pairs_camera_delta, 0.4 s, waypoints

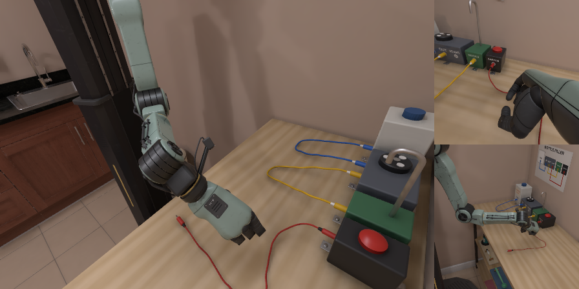R 69 191 523, 36 52 77, 68 42 -60, 7, tips 22 37 128, 24 75 131, 8 52 89, -13 49 79. Base. Camera 520, -9 -83 -56

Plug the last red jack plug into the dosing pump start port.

position x=-52 y=+5 z=+15 rotation rx=-2.8 ry=-21.4 rz=-15.4 grip=-1 thumb thumb_x=+0 thumb_y=+0 thumb_z=+0 index index_x=+0 index_y=+0 index_z=+0 middle middle_x=+0 middle_y=+0 middle_z=+0 ring ring_x=+0 ring_y=+0 ring_z=+0
